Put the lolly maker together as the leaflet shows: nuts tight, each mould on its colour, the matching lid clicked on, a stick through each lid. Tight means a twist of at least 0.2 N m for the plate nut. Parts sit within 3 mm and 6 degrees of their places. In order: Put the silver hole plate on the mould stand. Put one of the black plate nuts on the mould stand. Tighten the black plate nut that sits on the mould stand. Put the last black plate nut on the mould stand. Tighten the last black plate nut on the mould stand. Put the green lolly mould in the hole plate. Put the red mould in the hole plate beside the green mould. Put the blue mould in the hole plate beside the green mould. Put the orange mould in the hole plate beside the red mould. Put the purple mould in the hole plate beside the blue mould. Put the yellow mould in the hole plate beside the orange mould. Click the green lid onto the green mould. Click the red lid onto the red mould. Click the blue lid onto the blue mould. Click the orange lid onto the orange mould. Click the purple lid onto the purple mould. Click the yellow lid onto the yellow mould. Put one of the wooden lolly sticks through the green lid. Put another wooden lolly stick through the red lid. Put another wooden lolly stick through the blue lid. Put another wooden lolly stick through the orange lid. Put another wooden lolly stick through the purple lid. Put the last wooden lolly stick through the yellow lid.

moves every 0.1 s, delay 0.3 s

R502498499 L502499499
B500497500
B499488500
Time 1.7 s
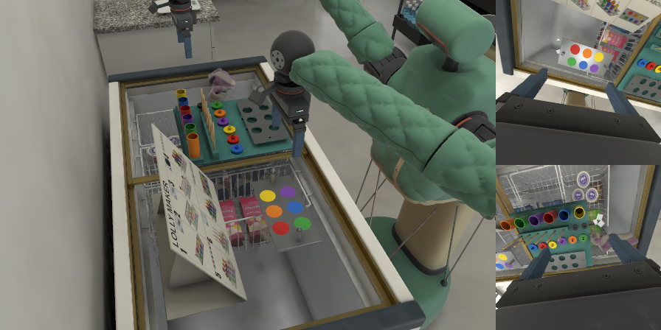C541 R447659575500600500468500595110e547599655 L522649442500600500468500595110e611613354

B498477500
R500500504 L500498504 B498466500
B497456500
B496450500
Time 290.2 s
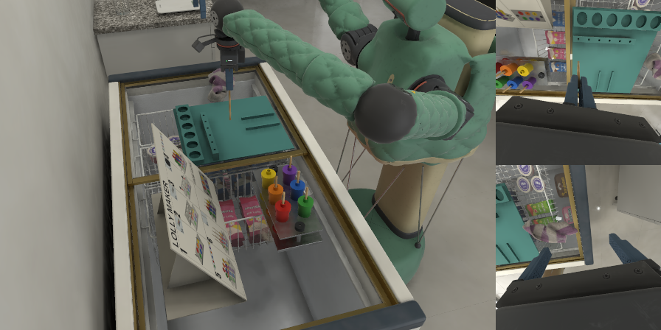C541 R453659654500600500468500595110e554615730 L490659510499600500493500600005e574615416

L531497449e538515470
L531500449e539516471
L531505450e540519472
L528511455e535521476
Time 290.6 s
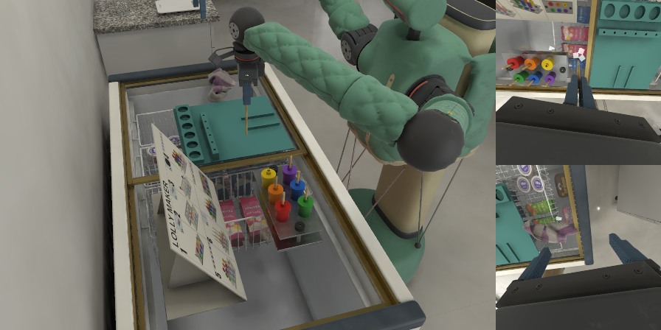C541 R453659654500600500468500595110e554615730 L502658489500600500493500600005e592620401

L522517467e525520482
L514518478e515516488
L507514489
L503509496
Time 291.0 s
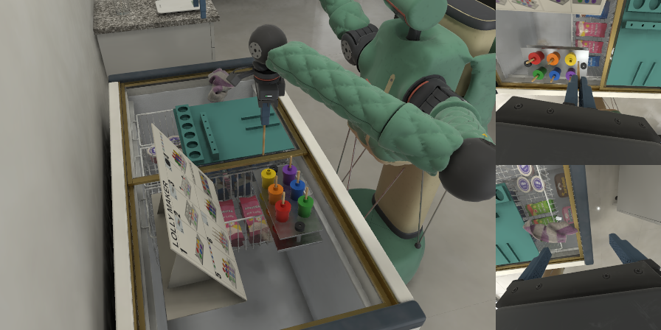C541 R453658654500600500468500595110e554615730 L512661472500600500493500600005e606626392

hold
hold
hold
L502504499
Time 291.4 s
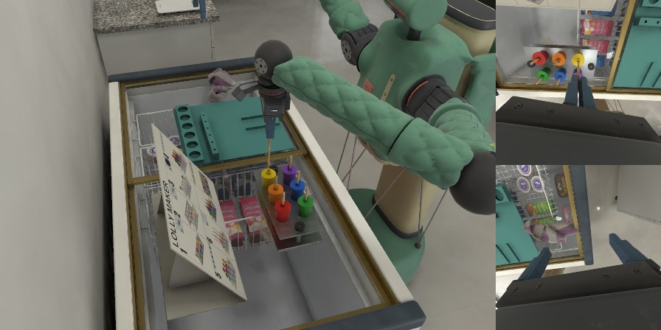C541 R453659654500600500468500595110e554615730 L515667468500600500493500600005e611631388

L502510500
L502517500
L502521499
L501531499e497511497
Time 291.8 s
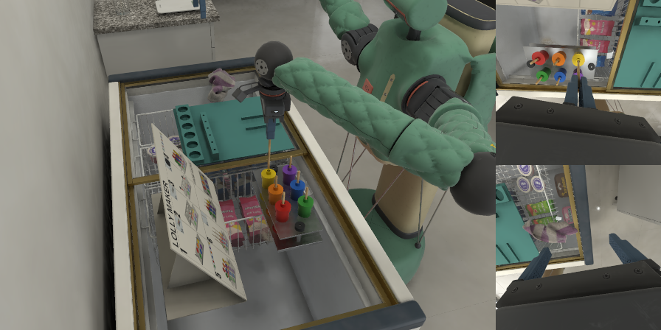C541 R453659654500600500468500595110e554615730 L515669468500600500493500600005e611632388

L501540499
L502543500
L502538499
L501527500e495511498
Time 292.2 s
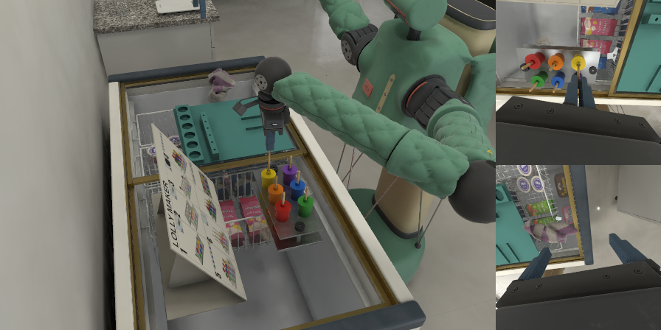C541 R453659654500600500468500595110e554615730 L515680468500600500493500600005e611635387

L501515499e496505500
L501506500
hold
hold
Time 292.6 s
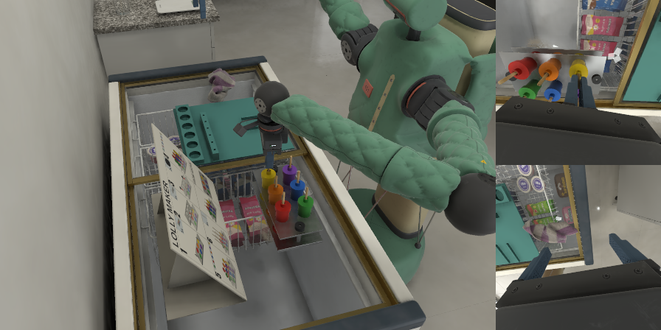C541 R453659654500600500468500595110e554615730 L515694468500600500493500600005e610641385

hold
L502500499500500500535
hold
hold
L501498500
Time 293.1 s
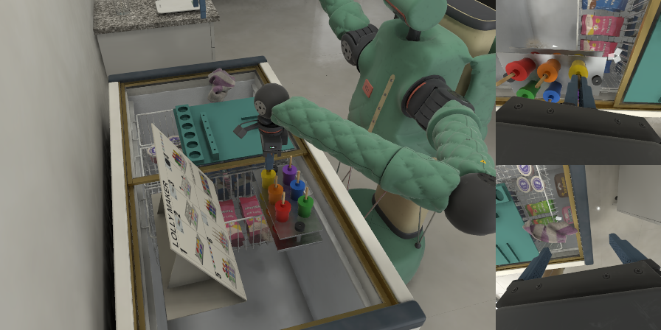C541 R453659654500600500468500595110e554615730 L515695468500600500493500600005e610642385

hold
hold
L501496499
L501490499
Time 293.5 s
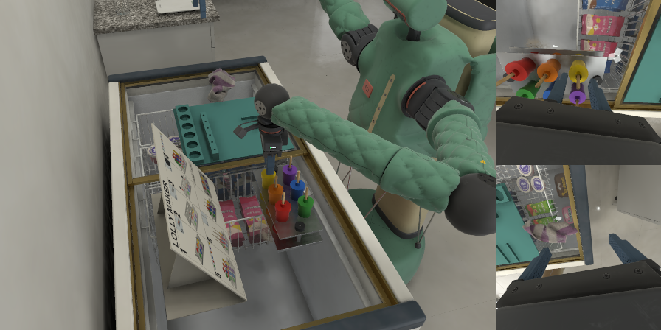C541 R453659654500600500468500595110e554615730 L515695468500600500493500600040e610642385

L502480499
L503469499
L508463494e506489501
L515464488e515491498
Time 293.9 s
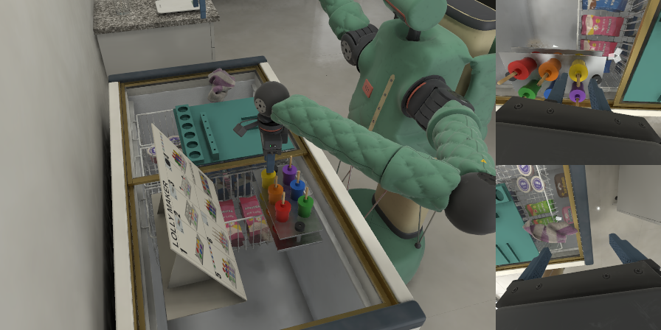C541 R453659654500600500468500595110e554616730 L515691468500600500493500600040e610641385

L523468481e524497494
L529473475e530503492
L534478470e536507490
L537481468e539510490
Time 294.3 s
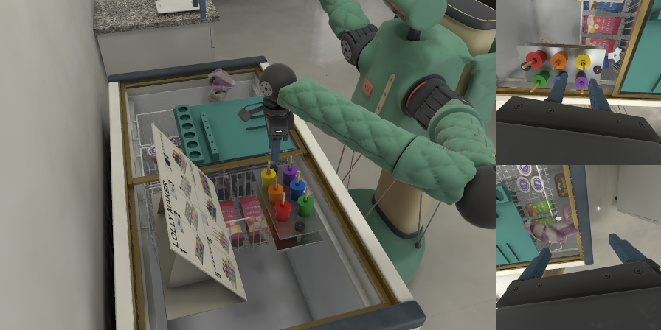C541 R453659654500600500468500595110e554615730 L519679465500600500493500600040e614637385

L536485470e537513491
L532488474e533514492
L524491480e523510495
L516493487
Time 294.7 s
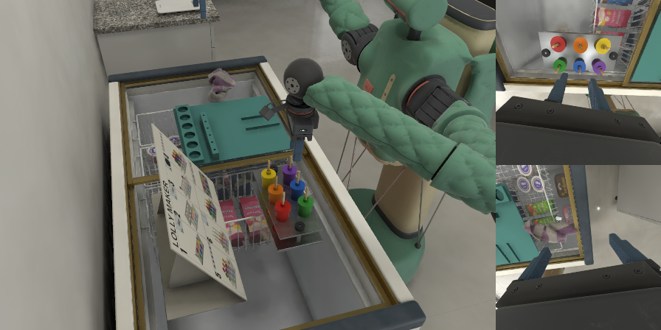C541 R453659654500600500468500595110e554615730 L534669451499600500493500600040e635641380

L509496493
hold
hold
hold
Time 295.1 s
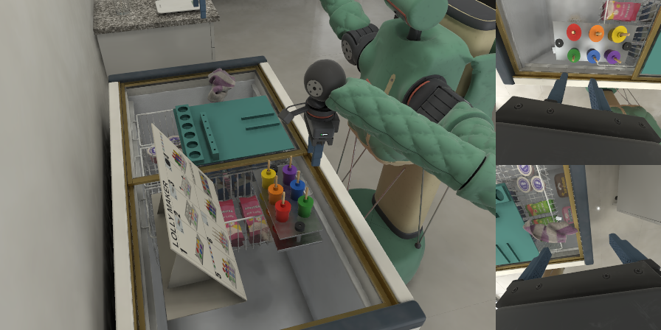C541 R453659654500600500468500595110e554615730 L541667445500600500493500600040e643644378

hold
hold
hold
hold
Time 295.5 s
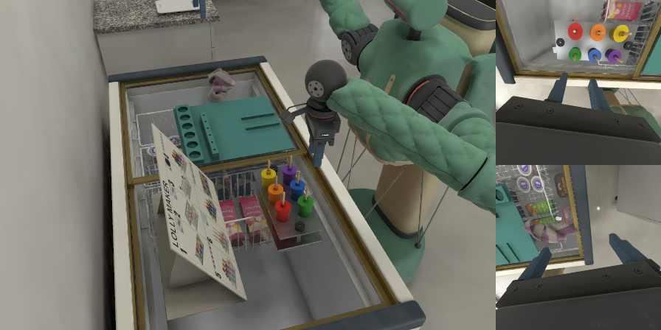C541 R453659654500600500468500595110e554615730 L541667445500600500493500600040e643644378

hold
hold
hold
hold
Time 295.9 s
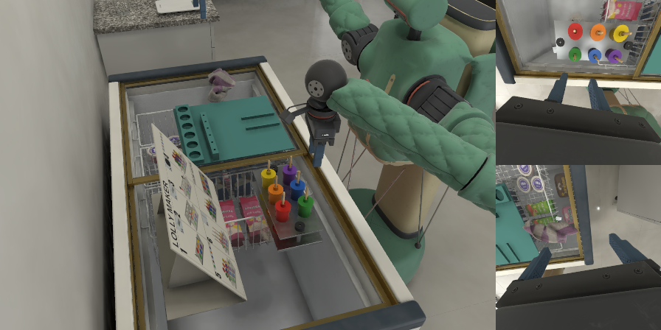C541 R453659654500600500468500595110e554615730 L541667445500600500493500600040e643644378

done
